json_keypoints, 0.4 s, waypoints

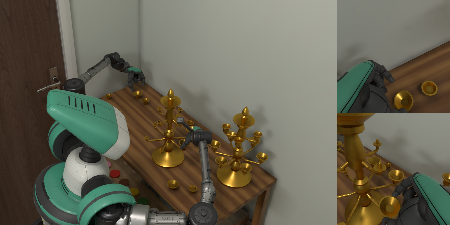R 517 86 161, -27 42 -87, 80 59 4, 28, tips 15 17 124, 15 75 126, 6 44 63, -11 42 56, -22 41 52. L 541 676 70, 9 -25 -96, -97 -24 -3, 38, tips 15 -11 124, 14 -83 125, 6 -44 74, -10 -40 66, -22 -39 60. Base. Camera -166 -1066 1336, 36 71 -61, 90 -44 4
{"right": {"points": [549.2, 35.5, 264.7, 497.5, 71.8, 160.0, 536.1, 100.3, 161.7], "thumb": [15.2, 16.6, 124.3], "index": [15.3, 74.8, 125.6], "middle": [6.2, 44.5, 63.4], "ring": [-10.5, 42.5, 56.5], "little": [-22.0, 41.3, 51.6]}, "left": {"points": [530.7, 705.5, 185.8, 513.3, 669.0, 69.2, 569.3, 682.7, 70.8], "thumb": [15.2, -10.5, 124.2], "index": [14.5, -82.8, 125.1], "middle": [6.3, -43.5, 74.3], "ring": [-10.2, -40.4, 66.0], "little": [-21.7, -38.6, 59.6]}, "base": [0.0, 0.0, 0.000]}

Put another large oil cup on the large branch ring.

{"right": {"points": [549.5, 35.2, 257.7, 503.8, 76.0, 153.3, 530.3, 95.5, 154.5], "thumb": [15.3, 18.6, 124.3], "index": [15.3, 72.8, 125.6], "middle": [6.2, 44.5, 63.3], "ring": [-10.7, 42.7, 56.1], "little": [-21.3, 40.5, 52.4]}, "left": {"points": [526.9, 702.9, 146.7, 512.4, 667.2, 30.2, 562.1, 679.2, 31.6], "thumb": [15.2, -15.5, 124.2], "index": [15.5, -77.8, 125.1], "middle": [6.3, -43.5, 74.4], "ring": [-10.2, -40.4, 66.1], "little": [-21.4, -38.6, 59.6]}, "base": [0.0, -0.1, 0.000]}
